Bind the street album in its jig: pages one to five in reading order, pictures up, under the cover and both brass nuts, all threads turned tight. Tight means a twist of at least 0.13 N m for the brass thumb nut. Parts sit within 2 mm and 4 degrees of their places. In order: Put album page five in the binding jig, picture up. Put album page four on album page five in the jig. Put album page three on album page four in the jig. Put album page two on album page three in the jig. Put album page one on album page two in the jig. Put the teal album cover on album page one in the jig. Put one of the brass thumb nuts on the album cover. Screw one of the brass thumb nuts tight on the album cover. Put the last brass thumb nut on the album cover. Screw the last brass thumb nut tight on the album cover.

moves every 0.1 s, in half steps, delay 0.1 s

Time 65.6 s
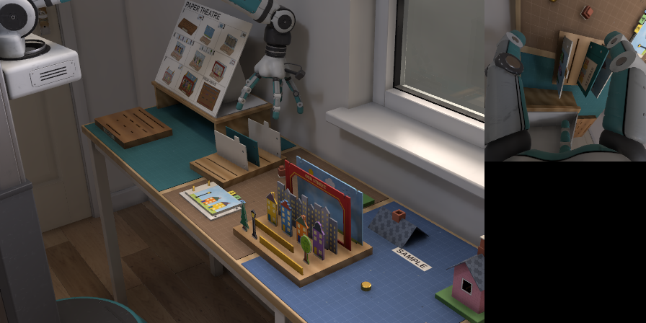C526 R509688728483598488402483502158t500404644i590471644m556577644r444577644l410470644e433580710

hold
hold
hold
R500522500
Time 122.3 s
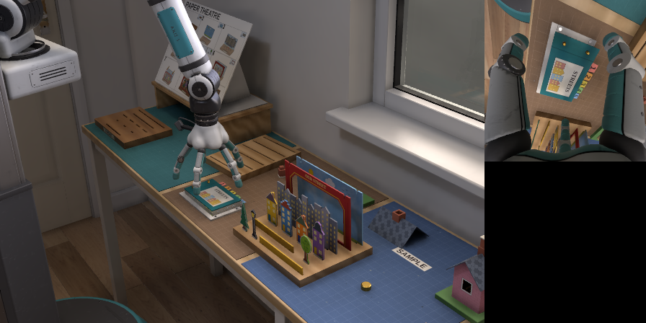C526 R468707660500600500600500504158t500412647i586472646m553574646r447572647l413472645e423552671

R498442518500432500500t500506500i490504501m494491501r506491500l510503501
R500438519500428500500t500504500i490504500m494491500r506492499l509503500
R502438520500426500500t500506500i490503500m494491500r506492500l509503500
R502438520500426500500t500507500i490503500m494491500r506492500l510503500
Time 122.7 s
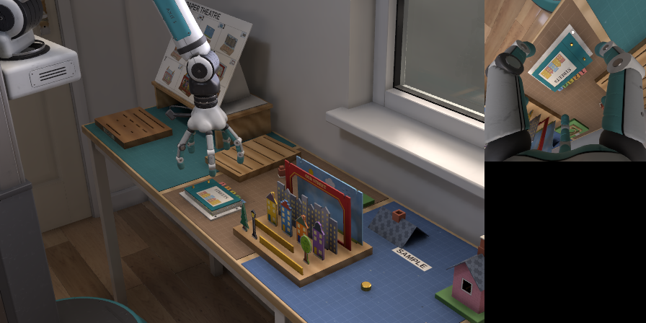C526 R469694664500600500585500553138t500421647i573476647m545562647r456561647l426476647e417543674

R502440520500426500500t500507500i490503500m494492500r506491500l510504500
R500442523500426500500t500507500i490503500m494491500r507491500l511504500
R501444529500428500500t500507500i490503500m494491500r507491500l511504500
R504448535502428501500t500508500i489504500m493491500r507491500l511503500
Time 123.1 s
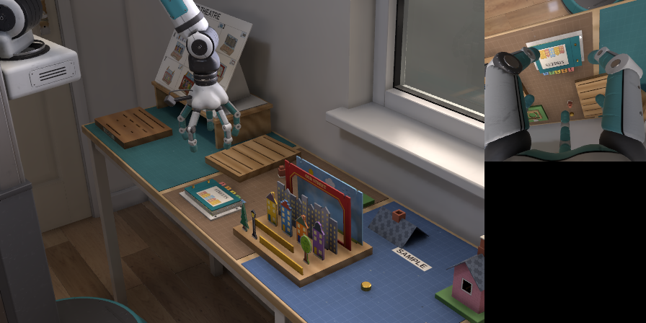C526 R470681669501600500542500591115t500430647i561480647m538552647r463550647l438480647e409535678

R504454543502426501500t500508500i489504500m493491500r507491500l511503500
R507464549500426500500t500509500i489504500m493491500r507490500l511504500
R507476554500430500500t500509500i489503500m493491500r507490500l511504500
R506488546500442500500t500509500i489503500m493491500r507490500l511504500
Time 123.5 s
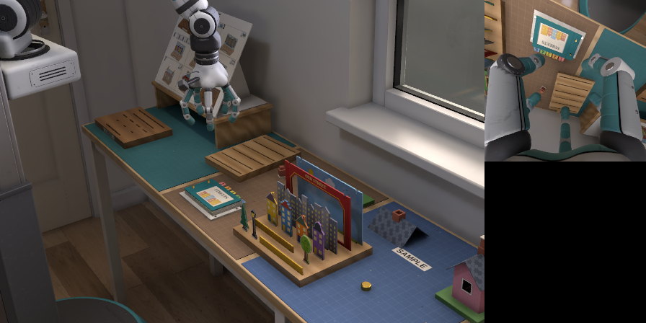C526 R471673678500600500494500600093t500439647i550484647m531542647r470541647l449483647e406532682

R505494534500458500500t500509500i489504500m493491500r507490500l511504500
R501496517500478500500t500510500i489504500m493490500r507490500l511504500
Rt500511500i489504500m493490500r507491500l512504500
Rt500511500i489503500m493490500r503495500l512503500
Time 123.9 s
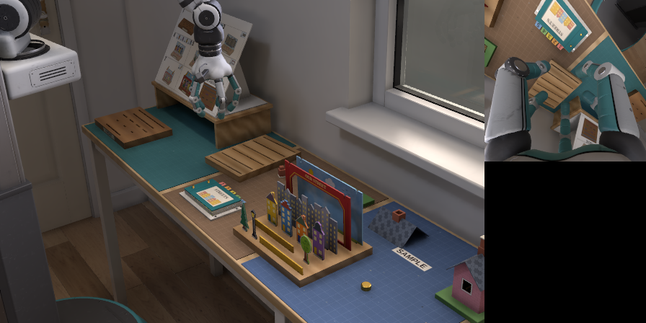C526 R472671686500600500462500592063t500453647i535489647m522530647r480528647l464489647e406531686

Rt500511500i494502500m496495500r503495500l505501500
Rt500511500i495501500m497496500l505501500
Rt500511500 B500498500
Rt500506500 B499494500
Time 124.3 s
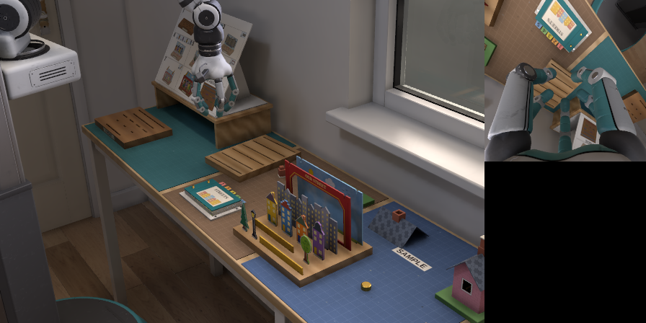C526 R472671685500600500462500593043t500467647i527491647m516523647r483522647l472491647e406531686

Rt500502499i497501499m499498499r502498499l503501499 B498488500
Rt500502500i500500499m500500499r500500499l500501500 B497483499
R500500496t500502500 B497477499
Ri501500500l499500500 B496471499
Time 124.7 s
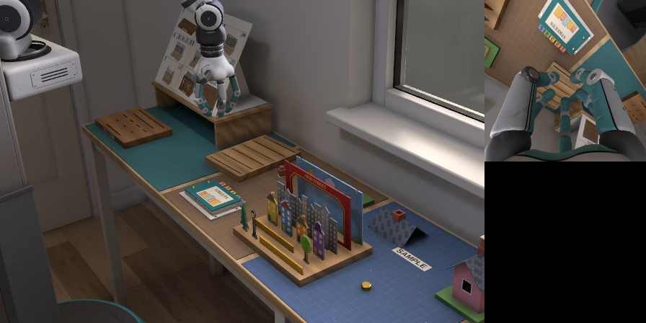C526 R474671682500600500462500593038t500471647i525492647m515521647r484521646l475492646e408531682

B495466499
Rr500500501 B494462499
B494457499
B494453499
